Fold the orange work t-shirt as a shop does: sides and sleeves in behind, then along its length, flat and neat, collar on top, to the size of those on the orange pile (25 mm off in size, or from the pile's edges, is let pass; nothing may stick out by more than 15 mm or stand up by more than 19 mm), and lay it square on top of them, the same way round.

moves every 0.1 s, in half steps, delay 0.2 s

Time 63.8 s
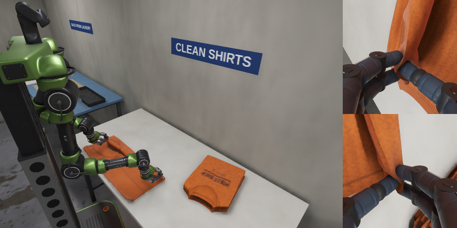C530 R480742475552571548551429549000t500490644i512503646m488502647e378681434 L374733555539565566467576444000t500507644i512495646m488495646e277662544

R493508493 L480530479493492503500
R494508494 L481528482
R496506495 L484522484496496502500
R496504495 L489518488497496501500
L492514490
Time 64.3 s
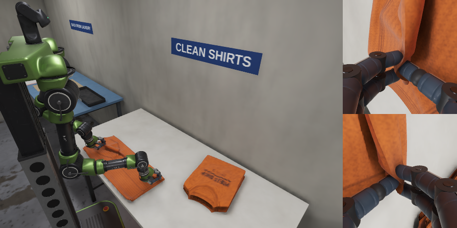C530 R479744474552571548551430549000t500490644i512503646m488502647e377681434 L370739551534567565469574440000t500507644i512495646m488495646e279662553

L494510494497498501500
hold
R498500499
hold
hold
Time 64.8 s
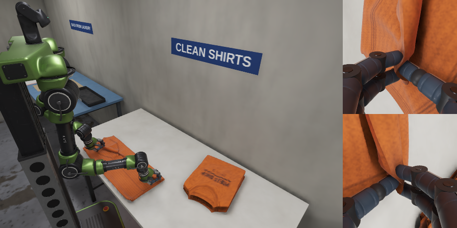C530 R479744474552571548551430549000t500490644i512503646m488502647e376681434 L369741550533568565469573439000t500507644i512495646m488495646e280662554

hold
Rt500522488i500483490m500481489 Lt500479488i500516492m500516491
Rt500508495i500498496m500496495 Lt500493495i500503497m500503497
Rt500492500i500514500m500514499 L499500497t500511500i500488500m500488500
Rt500486502i500519501m500519500 Lt500517502i500483501m500483501
Rt500484502i500520501m500520500 Lt500519502i500482501m500482501
Rt500490502i500511501m500512501 Lt500511501i500490501m500490501
Rt500497500i500504500m500504500 Lt500503500
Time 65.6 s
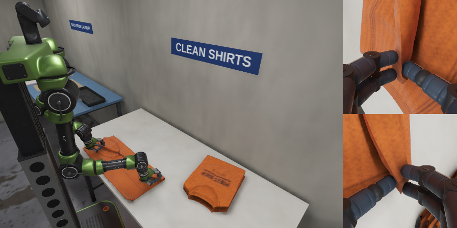C530 R479744474552571548551430549018t500481645i512517646m488516646e376681434 L369742549533569565469573439018t500518645i512483646m488483646e280662554

hold
Rt500501500i500499500 L498500499i500501500
L497502498
L497504498
R499500497 L497504498
L497504498
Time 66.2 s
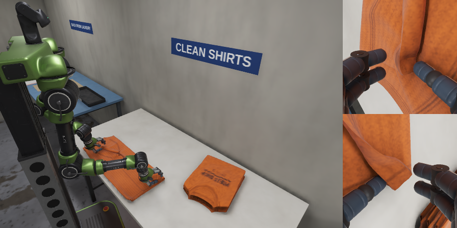C530 R479744474552571548551430549030t500476645i512523647m488523647e376681434 L368742549533569565469573439030t500524645i512477646m488477647e280662555

L496504495
R498502499 L496504495
L496506495
hold
R498500499 L497504498
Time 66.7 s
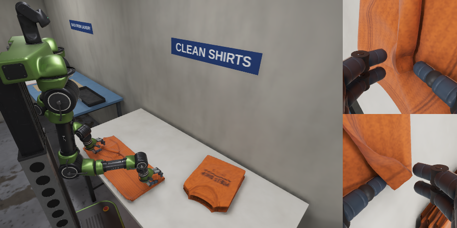C530 R479744473552571548551429549030t500476645i512523647m488523647e376681434 L368743549533569565469573439030t500524645i512477646m488477647e281662557

hold
hold
hold
R494498494 L499498494500502500500
R492496487499500502500 L497496491499504502500
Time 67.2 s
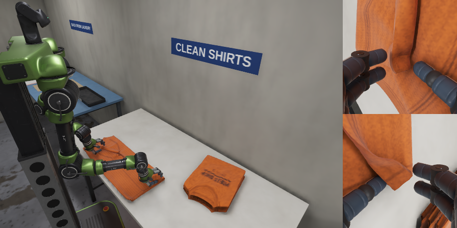C530 R478745473552571548551430549030t500476645i512523647m488523647e376681434 L367744549533569565469573439030t500524645i512477646m488477647e281662557

R485496480498500503500 L493494486496510502500
R479494474498500503500 L489494481492514504500
R474494470497500505500 L487494479492516504500
R474494468497500505500 L488494478491516506500
R477494473 L489494481492514504500
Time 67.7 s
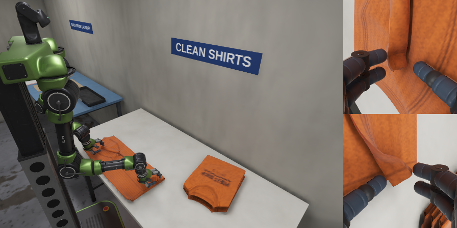C530 R475744469550572547553431550030t500476645i512523647m488523647e373680434 L366743546536571560464570439030t500524645i512477646m488477647e281661561

R483496479498500503500 L491494484495510504500
R490496486 L495496489496506502500
hold
hold
hold
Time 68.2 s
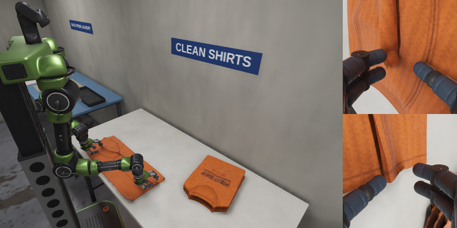C530 R472743466549574546554433551030t500476645i512523647m488523647e370680434 L365742543538574555458567439030t500524645i512477646m488477647e281659564

hold
hold
hold
R500502500
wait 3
R501498498
R501490498e500492500 L501492498e500492500
R501476498e500476500 L501476498e500478500
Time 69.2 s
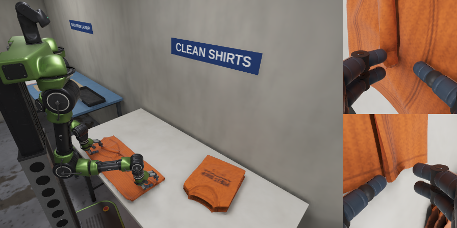C530 R472743466549574546554433551030t500476645i512523647m488523647e370680434 L365742543538574555458567439030t500524645i512477646m488477647e281659564

R500456500e500460500 L501458498e500460500
R498440499e498448499 L500440500e499448502
R498434499e498444499 L498434499e499442502
R498436499e498444499 L498436499e499442502
R500442500e500444500 L498440499e499444502
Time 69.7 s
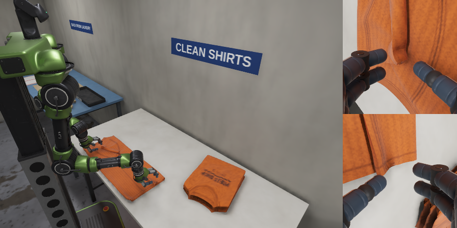C530 R472734465549574546554433551030t500476645i512523647m488523647e370672434 L365733543538574555458567439030t500524645i512477646m488477647e281652564

R500444500e500444500 L500444500e500444500
R500444500e500444500 L500444500e500444500
R501450498e500444500 L500450500e501446498
R499464497e500452500 L500464500e504456498
hold
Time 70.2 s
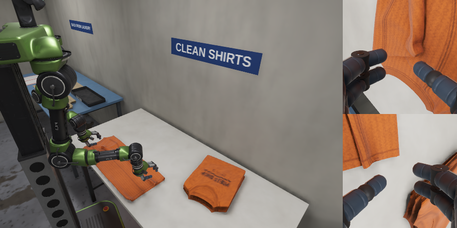C530 R472723466549574546554433551030t500476645i512523647m488523647e370661434 L365722543538574555458567439030t500524645i512477646m488477647e281640564

hold
R500498500
hold
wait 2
L501500498500502500500t500505500i500495500m500496500
L502500501499504502500t500513500i500487500m500487500
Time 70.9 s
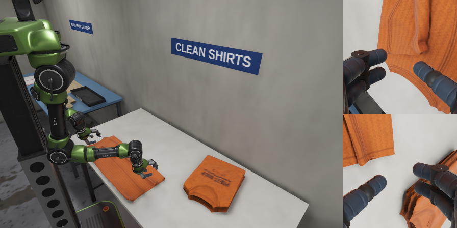C530 R472721465549574546554433551030t500476645i512523647m488523647e370657434 L365719543538574555458567439030t500524645i512477646m488477647e281637563

L505500503496508502500
L508500506495510504500
L512502508494516506500
L515502510493520507500
L519504515489526509500i500499500
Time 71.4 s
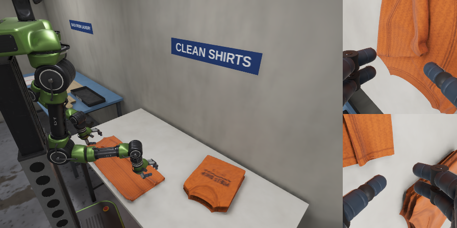C530 R472721466549574546554433551030t500476645i512523647m488523647e370657434 L366720544540576551453564440055t500537645i512465646m488464647e277637555

L522504517488528511500
L524506518488532511500
L527508518487534513500
L527510518488534514500
L528510519488534514500
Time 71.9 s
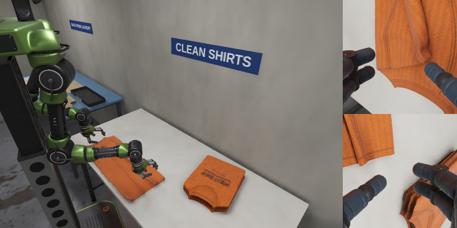C530 R472721465549574546554433551030t500476645i512523647m488523647e370657434 L370721547542583536437556446055t500537645i512464646m488464647e276640526

L525512520490534515500
L525514520491534518500
L525514517491534518500
L525514517493534517500
L525514517493534517500
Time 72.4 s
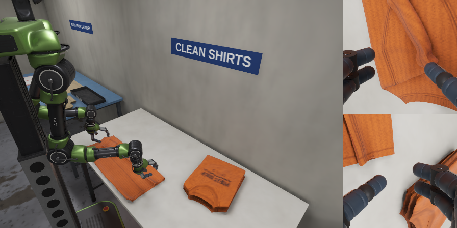C530 R472721465549574546554433551030t500476645i512523647m488523647e370657434 L376724550540590520420544460055t500537645i512464646m488464647e289647516

L525514517493534517500
L526516515495534518500
L524516514495534518500
L525516512498534518500
L525516512498536518500
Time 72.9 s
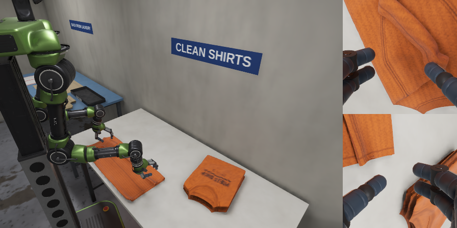C530 R472721465549574546554433551030t500476645i512523647m488523647e370657434 L381727553532595507408533479055t500537645i512464646m488464647e301653519

L527516513499538519500
L527518513499538519500
L528520512499538519500
L527522511501538520500
L525524510502538518500
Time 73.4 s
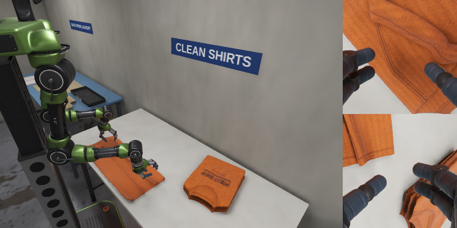C530 R472721465549574546554433551030t500476645i512523647m488523647e370657434 L386731555520598499402520504055t500537645i512464646m488464647e313657525

L523526508503536517500
L520530506503532517500
L517534504504528515500
L513538502504522515500
L509540501504518512500
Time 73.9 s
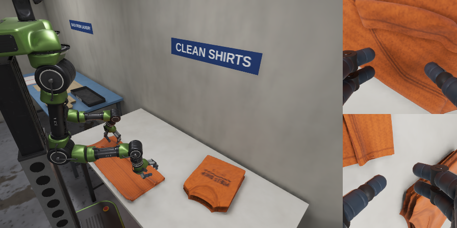C530 R472721465549574546554433551030t500476645i512523647m488523647e370657434 L391737557507600498404508528055t500537645i512464646m488464647e323659530

L506542499503512509500
L501542498503508507500
L501534498
L498524499502504501500
hold
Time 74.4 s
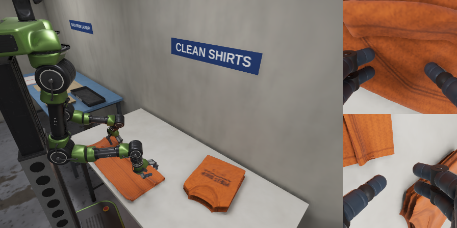C530 R472721465549574546554433551030t500476645i512523647m488523647e370657434 L392745557500600499407500536055t500537645i512464646m488464647e330659532

hold
L498502499500500500500
hold
hold
hold
